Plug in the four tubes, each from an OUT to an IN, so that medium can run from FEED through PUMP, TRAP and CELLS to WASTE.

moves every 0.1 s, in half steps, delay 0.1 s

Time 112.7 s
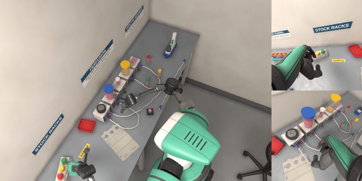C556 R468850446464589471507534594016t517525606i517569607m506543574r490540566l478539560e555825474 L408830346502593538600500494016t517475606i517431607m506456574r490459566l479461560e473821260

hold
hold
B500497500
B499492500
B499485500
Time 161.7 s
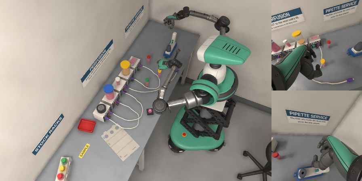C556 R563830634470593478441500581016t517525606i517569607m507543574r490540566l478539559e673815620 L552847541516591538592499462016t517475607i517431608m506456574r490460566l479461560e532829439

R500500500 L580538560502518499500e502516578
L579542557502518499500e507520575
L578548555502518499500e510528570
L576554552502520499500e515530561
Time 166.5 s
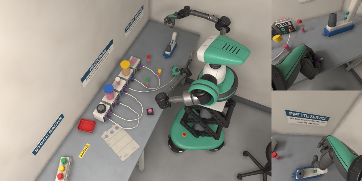C556 R564830635469593478441500581016t517525606i517569607m507543574r490540566l478539559e674816619 L584896564522589540588500452002t519466607i518442607m507456567r490460560l479460554e542856465

L500496500t499495497i501505498m500500497r500499497l500499498
L498478499m500500497
L494458500500498500500m500499498r499499499l500499499
L484440497499488498500t500496497e490478512
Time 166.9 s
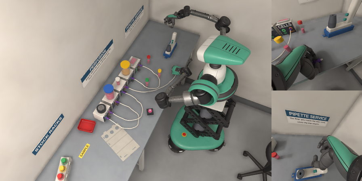C556 R564830635469593478441500581016t517525606i517569607m507543574r490540566l478539559e674816619 L584894564522589540588500452003t518467607i518442608m507456563r490459557l479459552e542856465

L476430497497478495500i501505498m500499499r499498499l500499499e493476517
L468432497496470493500t500495497e496482520
L464442495497466491500t500494496i501506497e499488518
L456452495495464488500t500493496i501508496e497490516
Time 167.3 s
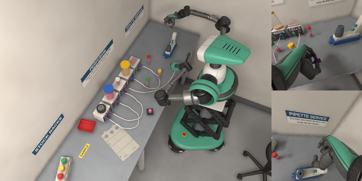C556 R564830635469593478441500581016t517525606i517569607m507543574r490540566l478539559e674815619 L578880563519589542594495467003t518467606i519442608m507455562r490457556l478458551e541852468

L449454495495464488500t501492495i502509495
L443460495495464490500t501493496i502507496
L441466495497464491500t500496497i501505497
L437472494497464491500i500505498
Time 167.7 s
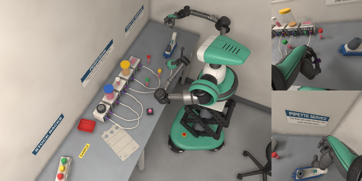C556 R564830635469593478441500581016t517525606i517569607m507543574r490540566l478539559e674816619 L567871562515589544599487493003t518467606i520442607m507455562r490457556l478458551e540850470

L433476492495464490500e490476499
L431482492495464490500t500495497e480454496
L429486493497464491500e477444493
L427492493495464490500e478446491
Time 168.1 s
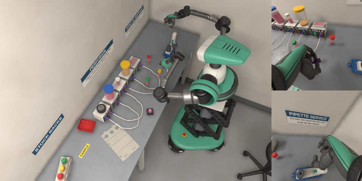C556 R564830635469593478441500581016t517525606i517569607m507543574r490540566l478539559e674815619 L553867560510589545596479519003t517466606i519442608m507455562r490457556l478458551e538845470

L427496493495464490500e481446492
L430502491495464490500e487456494
L431504492497464491500e494478498
L433510492497464489500e499496504
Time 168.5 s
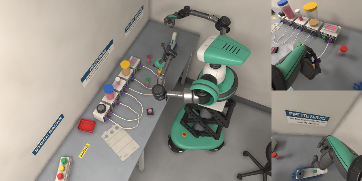C556 R564830635469593478441500581016t517525606i517569607m507543574r490540566l478539559e674815619 L538866558506590544586473544003t517466606i519442608m507455562r490457556l478458551e535835469

L435516493495464488500
L439520494495464490500
L445524496497464491500
L451530496497464491500
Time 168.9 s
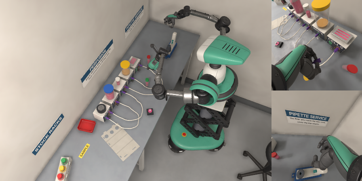C556 R564830635469593478441500581016t517525606i517569607m507543574r490540566l478539559e674816619 L525870557502591542569468565003t517466606i519442608m507455562r490457556l478458551e535835470

L456536495497466491500
L459546496496468493500
L465554498498474493500
L478556497499484496500
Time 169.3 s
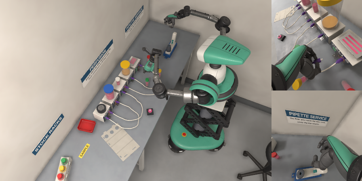C556 R564830635469593478441500581016t517525606i517569607m507543574r490540566l478539559e674816619 L516879556498592540549466580003t517466606i519442608m507455562r490457556l478458551e537837474

L488548498e504512501
L496530499t501496497i501505497
Lt501495497i501506497
Lt501496497i501505497
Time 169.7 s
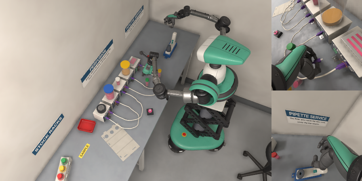C556 R564830635469593478441500581016t517525606i517569607m507543574r490540566l478539559e674816619 L513887556498592540545466582003t518466606i519442608m507455562r490457556l478458551e538840475

hold
Lt500495497
Li501506497
hold
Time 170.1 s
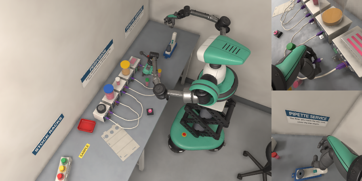C556 R564830635469593478441500581016t517525606i517569607m507543574r490540566l478539559e674816619 L513887556498592540545466582003t518467606i519442607m507455562r490457556l478458551e538840475

hold
L488502507501496504500t501490495i502510495m500500501r500500501l500501501
L475504513503492509500t501486492i502514492
L468504517507488512500
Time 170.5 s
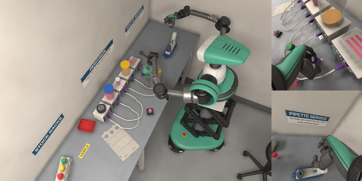C556 R564830635469593478441500581016t517525606i517569607m507543574r490540566l478539559e674816619 L511887557495592540545466583003t518466606i520442607m507455563r490457556l478458551e538840475

L466504517508486515500t502484491i501515492r500500499
L471502514506486514500
L480500511505490512500l501499499
L490500505504494507500
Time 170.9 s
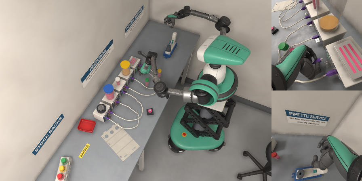C556 R564830635470593478441500581016t517525606i517569607m507543574r490540566l478539559e674816619 L505888559484589543540466585003t518467607i518443608m507455563r490457556l478459551e539840478

hold
L500500500
hold
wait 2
L491498502501506502500
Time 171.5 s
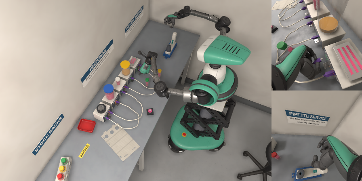C556 R564830635469593478441500581016t517525606i517569607m507543574r490540566l478539559e674816619 L503888560480588544539466586003t519467607i518443608m507455563r490457556l478458551e540840479

L484500506501512504500
L484500506501510502500
L488500507
L490498505
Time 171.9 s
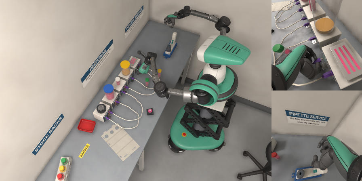C556 R564830635469593478441500581016t517525606i517569607m507543574r490540566l478539559e674816619 L501888561481587545544467583003t519467607i518443608m507455563r490457556l478458551e539840479

L494498505
L496498501504500499500
L496498501507500496500
L495500503500500500500t501480488i504517489
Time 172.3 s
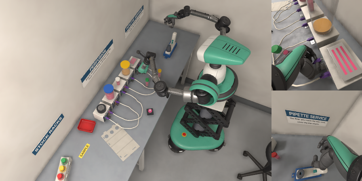C556 R564830635469593478441500581016t517525606i517569607m507543574r490540566l478539559e674816619 L500888562481587546545466583003t519467607i518443608m507455563r490457556l478458551e540840479

L495500503490500505500t502477485i505520486
L493500504495500503500t503475482i506522483
L493500504507498496500t503472479i506525480
L491498503512498493500t504470477i507527478
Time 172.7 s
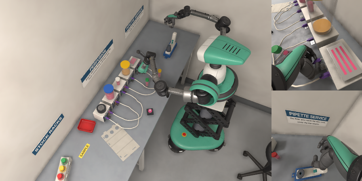C556 R564830635469593478441500581016t517525606i517569607m507543574r490540566l478539559e674816619 L499888562481587545545467583003t518466607i518443608m507455563r490457556l478458551e540840480

L488498507510496495500t504469475i507528476e497494497
L483498509498496499500
L479498513488496505500
L479498513483498509500
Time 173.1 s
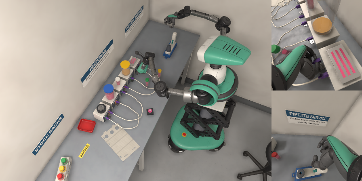C556 R564829634469593478441500581016t517525606i517569607m507543574r490540566l478539559e674816619 L499888563483586548542462582002t517465606i518441608m507455563r490457556l478458551e540839480

L478498510484498510500t507472477i508530474m500500499
L479498506499500502500
L480498504514500494500
L480496504514500494500
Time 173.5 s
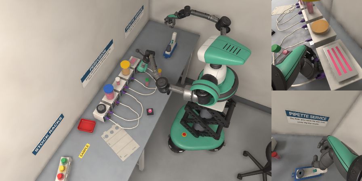C556 R565829635469593478441500581016t517525606i517569607m507543574r490540566l478539559e674816619 L498888564479589541542470586000t514462605i518439608m507455562r490457556l478458551e542838486

L480496504507500498500
L487496502
hold
L489496501
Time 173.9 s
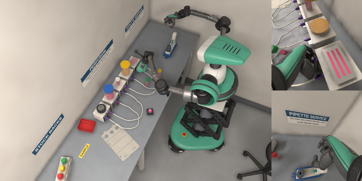C556 R564830635469593478441500581016t517525606i517569607m507543574r490540566l478539559e674816619 L497888564482586547541464584000t514462605i518439608m507455562r490457556l478458551e541839483

L497496497
L504496493
hold
Li508531475
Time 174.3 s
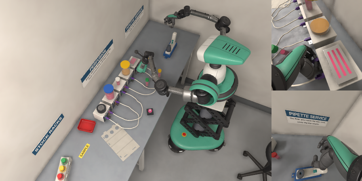C556 R564830635469593478441500581016t517525606i517569607m507543574r490540566l478539559e674816619 L497888564481586547542464583000t515462605i518440608m507455562r490457556l478458551e541839482

hold
hold
Lt505479484i506525483
R501498498 Lt501492496i502510496
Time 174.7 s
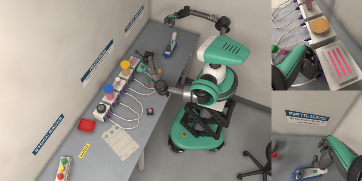C556 R564830635470593478441500581016t517525606i517569607m507543574r490540566l478539559e673816620 L497888564482586547542464583000t516463605i518440608m507455562r490457556l478458551e541839482

Lt500501500i500499500
hold
Lt500501499i499498499
Lt500502499i500498499
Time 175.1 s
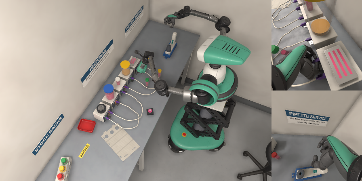C556 R564830635469593478441500581016t517525606i517569607m507543574r490540566l478539559e673816619 L497888564481586547541464583004t516465606i518438608m507455562r490457556l478458551e540839482

Lt500507500i499495500m500500502r500501502l500501501
Lt501511501i499492500m500501506
Lt501508501i499495500m500502507r500502506l500501504
Lt501503501m500501507r500501504l501503505
Lm500500506l501502506
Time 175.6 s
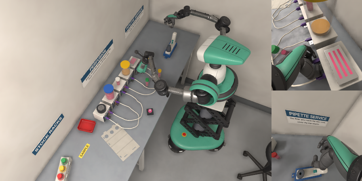C556 R564830635470593478441500581016t517525606i517569607m507543574r490540566l478539559e673816619 L497888563481586547541464584016t516475606i517431608m507457567r490459558l478459552e540839482

Lr500500502
L503496497r500500502l500499503
L512484489m500500501r500500502l500500502
L520466481r500500502
